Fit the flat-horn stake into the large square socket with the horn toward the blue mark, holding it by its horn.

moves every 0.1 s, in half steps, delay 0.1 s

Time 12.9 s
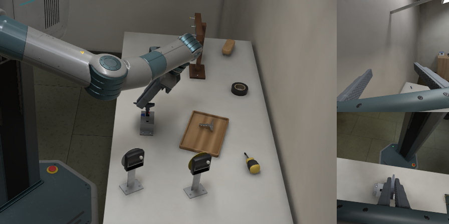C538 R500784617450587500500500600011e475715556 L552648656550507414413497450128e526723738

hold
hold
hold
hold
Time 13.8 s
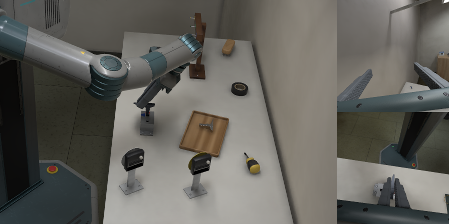C538 R500784617450587500500500600011e475715556 L553648656550507414413497450128e526723738

R500498496
R500502498
R498506498
R498508500
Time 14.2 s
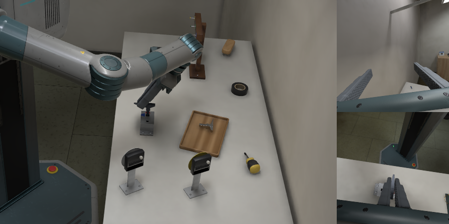C538 R500784617450587500500500600011e475715555 L553648656550507414413497450128e526723738

R498510500
R498512500
R496512500
R496514500
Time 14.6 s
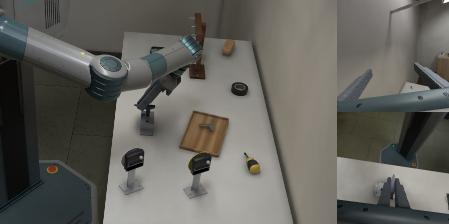C538 R500786617450587500500500600011e475716556 L553648656550507414413497450128e526723738

R496514498
R498514498
R498512500
R498512500
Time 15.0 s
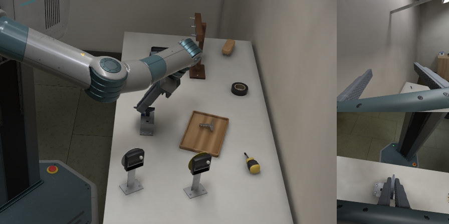C538 R500788617450587500500500600011e474717556 L553648656550507414413497450128e526723738

R498512500
R496510500
hold
hold
